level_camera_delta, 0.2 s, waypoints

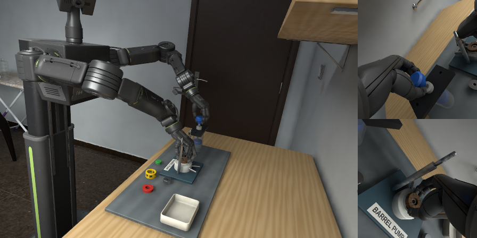R 62 442 843, -4 99 -14, 98 0 -22, 29, tips 12 19 104, 20 60 105, 5 60 105, -8 34 52, -17 33 47. L 129 340 1021, 10 99 -8, -76 13 64, 19, tips 12 -22 104, 20 -55 105, 6 -52 105, -8 -36 47, -18 -35 42. Base. Camera 503, 3 32 95, 100 -10 0

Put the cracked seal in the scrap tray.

R500492501500500500485t504533487i498482495m499482493r500500498l500500498 L500499500500500500485t501489498i499508498m499504499r500501500l500500500 B500500500
